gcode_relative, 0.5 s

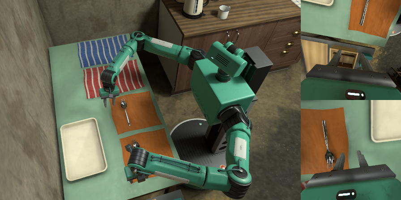R 659 -192 893, 12 17 -98, 99 8 14, 40. L 628 355 1042, 0 -1 -100, -100 0 0, 60. Base. Camera 721 729 2139, -20 -56 -80, -95 31 2

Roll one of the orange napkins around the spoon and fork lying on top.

T1 G91 G1 X-14.5 Y-37.7 Z5.0 A-2.0 B6.7 C-5.4 S40.1
T2 G91 G1 X-0.1 Y-0.3 Z0.1
